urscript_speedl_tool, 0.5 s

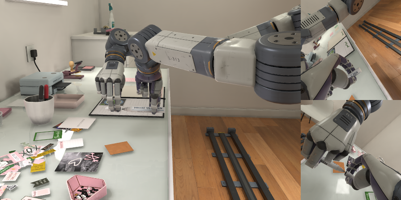R -99 253 773, 0 98 -17, -9 -17 -98, 11, tips 15 33 124, 24 60 125, 7 59 125, -10 43 56, -22 41 51. L 14 254 766, 0 100 0, -5 0 -100, 12, tips 15 -34 124, 23 -61 125, 6 -60 125, -10 -43 56, -22 -42 51. Camera 351, 0 29 96, 100 -1 0

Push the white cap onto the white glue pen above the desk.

speedl(in_tool([0.041, -0.001, 0.000, 0.00, 0.00, 0.01]), a=5) # right
rq_move(255) # right
set_thumb([0.000, 0.000, 0.000]) # right
set_index([0.000, 0.000, 0.000]) # right
set_middle([0.000, 0.000, 0.000]) # right
set_ring([0.000, 0.000, 0.000]) # right
set_little([0.000, 0.000, 0.000]) # right
speedl(in_tool([0.000, 0.000, 0.000, 0.00, 0.00, 0.00]), a=5) # left
rq_move(255) # left
set_thumb([-0.002, 0.002, 0.000]) # left
set_index([0.000, 0.000, 0.000]) # left
set_middle([0.000, 0.000, 0.000]) # left
set_ring([0.000, 0.000, 0.000]) # left
set_little([0.000, 0.000, 0.000]) # left
